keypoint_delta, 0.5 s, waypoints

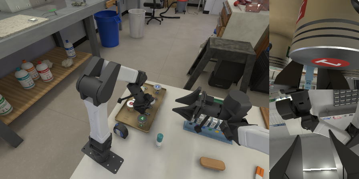R 177 454 384, -91 -1 41, -41 4 -91, 51. L 46 632 488, 49 84 -23, 42 0 91, 23. Camera 651, 0 68 73, 100 0 0

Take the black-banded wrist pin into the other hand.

L503480499492499482508499516
